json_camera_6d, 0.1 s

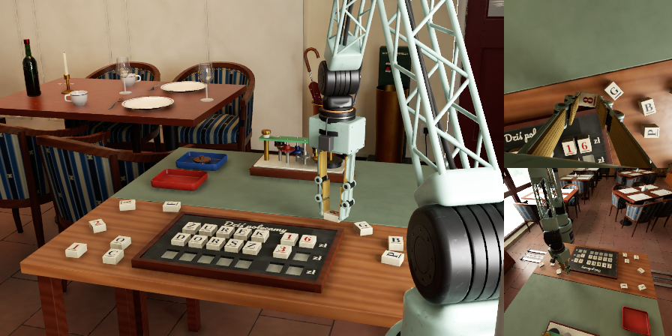R 212 102 1606, 1 94 33, 80 19 -57, 43. Base. Camera 690, -2 -94 -33
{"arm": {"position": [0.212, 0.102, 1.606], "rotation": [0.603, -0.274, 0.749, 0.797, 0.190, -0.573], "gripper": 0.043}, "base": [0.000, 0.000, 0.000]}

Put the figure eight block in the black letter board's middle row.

{"arm": {"position": [0.195, 0.098, 1.571], "rotation": [0.756, -0.224, 0.615, 0.654, 0.238, -0.718], "gripper": 0.034}, "base": [0.000, 0.000, 0.000]}
